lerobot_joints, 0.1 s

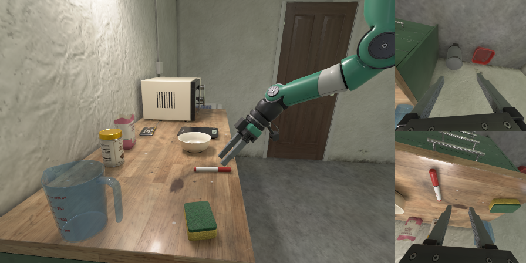R joints 52 -17 83 38 -43 -66, 237 -338 94, 61 -10 -79, 17 99 0, 42. L joints 0 -21 86 0 -37 0, 239 201 74, 48 0 -88, 0 100 0, 80. Torso joints 625. Base. Camera 441 216 370, -20 -93 -31, -98 21 1
{"right_j1.pos": 52.3, "right_j2.pos": -17.1, "right_j3.pos": 83.3, "right_j4.pos": 37.7, "right_j5.pos": -42.8, "right_j6.pos": -65.6, "right_grip.pos": 52, "left_j1.pos": 0.0, "left_j2.pos": -21.1, "left_j3.pos": 86.4, "left_j4.pos": 0.1, "left_j5.pos": -36.6, "left_j6.pos": -0.2, "left_grip.pos": 100, "t1.pos": 624.8, "forward.pos": 0.0, "left.pos": 0.0, "turn_left.pos": 0.0}

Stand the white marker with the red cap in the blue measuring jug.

{"right_j1.pos": 52.6, "right_j2.pos": -17.1, "right_j3.pos": 83.3, "right_j4.pos": 37.8, "right_j5.pos": -43.0, "right_j6.pos": -65.8, "right_grip.pos": 52, "left_j1.pos": -0.3, "left_j2.pos": -21.2, "left_j3.pos": 86.4, "left_j4.pos": -0.1, "left_j5.pos": -36.5, "left_j6.pos": 0.3, "left_grip.pos": 100, "t1.pos": 624.8, "forward.pos": -14.4, "left.pos": -25.6, "turn_left.pos": -1.0}
